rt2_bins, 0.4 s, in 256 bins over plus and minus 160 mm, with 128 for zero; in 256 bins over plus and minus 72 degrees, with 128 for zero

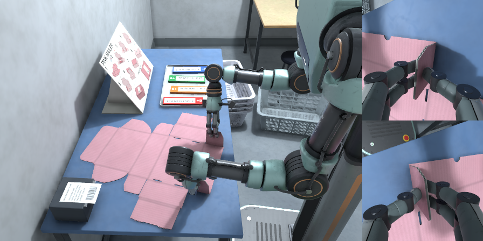R 349 -98 62, -9 47 -88, 21 87 45, 0, tips 0 -9 145, 12 8 146, -12 8 146. L 384 150 62, -16 -44 -89, 7 89 -45, 0, tips 0 8 145, 12 -9 146, -12 -9 146. Base. Camera 312 783 877, 14 -75 -65, -99 -17 -2

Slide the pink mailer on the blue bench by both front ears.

0 120 118 128 128 128 135 255 128 128 128 128 128 128 128 128 128 105 120 128 128 127 135 255 128 128 128 128 128 128 128 128 128 128 128 128
